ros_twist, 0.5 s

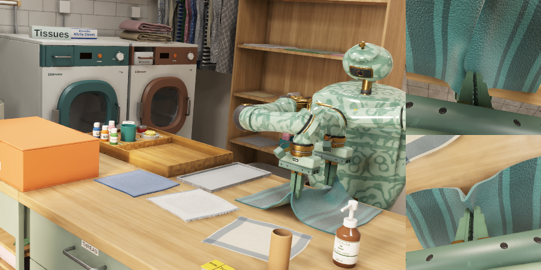R 577 -126 62, 0 0 -100, -36 -93 0, 5. L 387 -57 60, 1 1 -100, -36 -93 -1, 4. Base. Camera 2016 111 545, -91 -34 -22, -37 93 8

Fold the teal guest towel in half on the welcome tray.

right_twist: {linear: {x: -0.001, y: 0.000, z: 0.017}, angular: {x: 0.00, y: 0.00, z: 0.00}}
right_gripper: {position: 0.000}
left_twist: {linear: {x: 0.000, y: 0.001, z: 0.018}, angular: {x: 0.00, y: 0.00, z: 0.00}}
left_gripper: {position: 0.002}
cmd_vel: {linear: {x: 0.000, y: 0.000}, angular: {z: 0.000}}
